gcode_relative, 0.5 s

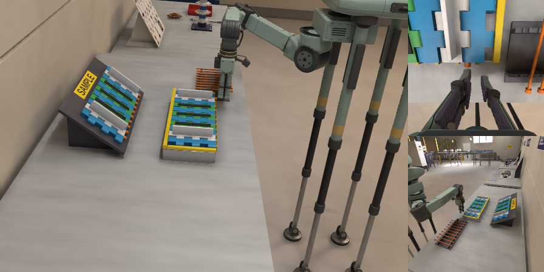R 576 145 68, 0 0 -100, -2 -100 0, 18. Base. Camera 717 1834 769, -4 -88 -47, -100 1 7

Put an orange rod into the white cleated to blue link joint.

G91 G1 X13.9 Y-71.7 Z14.3
